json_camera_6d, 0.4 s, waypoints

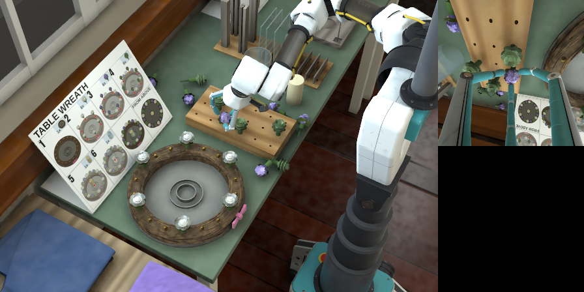R 20 -89 1804, -20 33 92, -83 44 -34, 36, tips 0 -22 199, 22 13 199, -22 13 199. Base. Camera 2229, -1 -62 -78
{"arm": {"position": [0.020, -0.089, 1.804], "rotation": [0.516, 0.836, -0.186, -0.833, 0.439, -0.337], "gripper": 0.036, "thumb": [0.000, -0.022, 0.199], "index": [0.022, 0.013, 0.199], "middle": [-0.022, 0.013, 0.199]}, "base": [0.000, 0.000, 0.000]}

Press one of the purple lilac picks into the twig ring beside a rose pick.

{"arm": {"position": [0.020, -0.088, 1.804], "rotation": [0.525, 0.831, -0.186, -0.827, 0.446, -0.343], "gripper": 0.020, "thumb": [0.000, -0.006, 0.194], "index": [0.001, 0.000, 0.191], "middle": [-0.002, 0.001, 0.193]}, "base": [0.000, 0.000, 0.000]}
